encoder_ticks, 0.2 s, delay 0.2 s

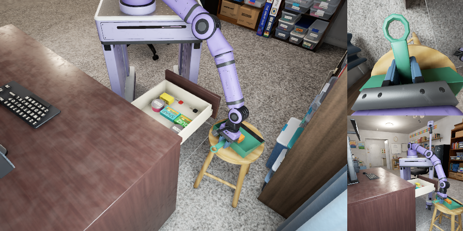R joints -47 106 -24 39 15 40 98, 827 339 509, 14 -21 -97, -84 -55 0, 26. Camera 1496 5 1427, -69 7 -72, 8 100 2
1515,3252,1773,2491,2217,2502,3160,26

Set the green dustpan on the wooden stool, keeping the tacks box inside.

1515,3263,1778,2500,2219,2481,3158,0
